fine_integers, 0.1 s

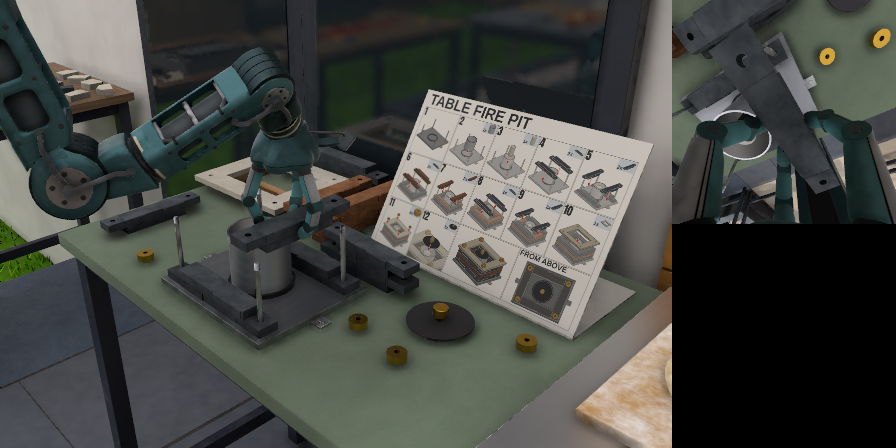R 427 -146 151, 0 1 -100, -90 -43 0, 42, tips 0 -27 150, 30 17 152, -23 13 150. Base. Camera -228 -825 603, 67 60 -44, 66 -75 -2
42748,-14558,15093,-26527,16690,106,4172,0,-2674,15001,2967,1713,15234,-2293,1324,14992,0,0,0

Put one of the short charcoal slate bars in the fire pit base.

42682,-14907,14475,-26382,17055,57,2672,0,-2122,14792,1411,781,14619,-1430,776,14577,3,0,2
